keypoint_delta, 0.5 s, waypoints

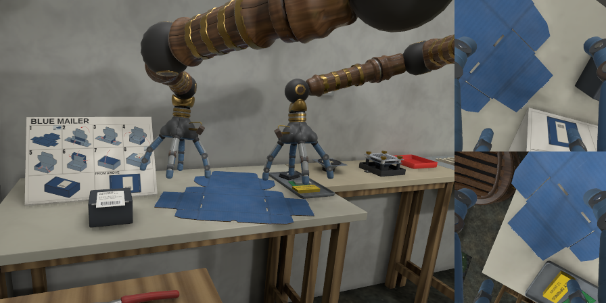R 256 336 1071, 7 98 -19, 0 19 98, 195, tips 0 -110 179, 109 0 179, 0 109 179, -109 0 179. L -160 340 1077, -7 98 -19, -2 -19 -98, 195, tips 0 110 179, 110 0 179, 0 -110 179, -110 0 179. Base. Camera 457, 1 24 97, 100 -5 0

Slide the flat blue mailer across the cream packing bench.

R500527497494498499504500498t500500500r500500500 L501525499500500500500499500r500500500 B500500500
